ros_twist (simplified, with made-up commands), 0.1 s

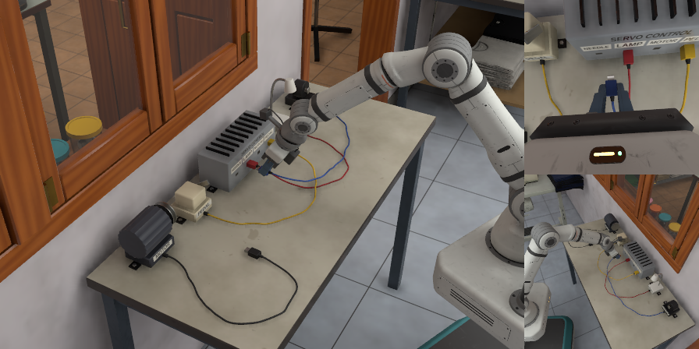R 617 369 836, 44 19 -88, 40 -92 0, 19. Camera -548 1255 1925, 64 -48 -60, -60 -80 -1

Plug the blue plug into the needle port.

twist: {linear: {x: 0.062, y: 0.075, z: -0.071}, angular: {x: 0.00, y: 0.00, z: 0.00}}
gripper: {position: 0.000}
